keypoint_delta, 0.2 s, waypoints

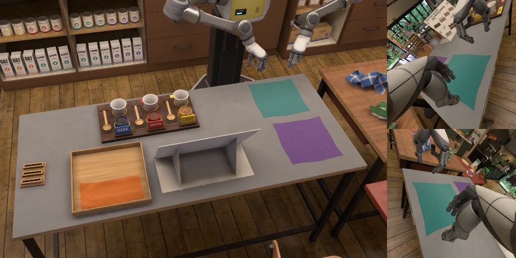R 379 1269 1599, 1 100 -1, 82 -2 -58, 47, tips 11 3 134, 26 68 137, 7 65 135, -11 44 71. L 575 1268 1652, 0 100 -2, 43 2 90, 44, tips 14 -20 134, 25 -81 136, 7 -81 135, -11 -43 71. Base. Camera 2231, 3 74 67, 100 -3 0

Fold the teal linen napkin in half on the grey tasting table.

R500500500503500497496500502t500500500i499494499m499498500r500500500 L500500500501500504498500495t499507500i500506500m500505500r500500500 B500500500
